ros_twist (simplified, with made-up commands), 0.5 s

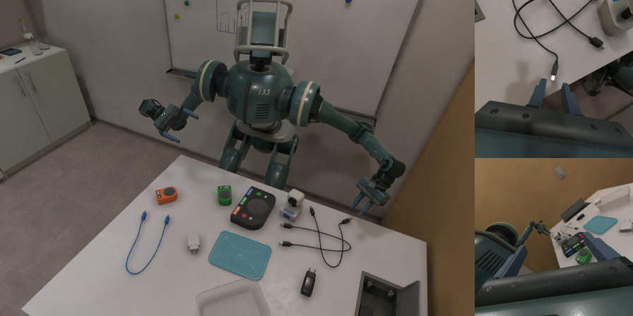R 333 -166 275, 14 99 -8, 89 -16 -42, 110. L 227 519 56, 34 -29 -90, -63 -77 1, 30. Base. Camera 1086 403 907, -70 -32 -64, -44 90 3

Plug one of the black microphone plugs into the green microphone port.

right_twist: {linear: {x: 0.000, y: 0.000, z: 0.000}, angular: {x: 0.00, y: 0.00, z: 0.00}}
right_gripper: {position: 0.110}
left_twist: {linear: {x: 0.016, y: -0.010, z: -0.043}, angular: {x: 0.00, y: 0.01, z: -0.04}}
left_gripper: {position: 0.026}
cmd_vel: {linear: {x: 0.000, y: 0.000}, angular: {z: 0.000}}
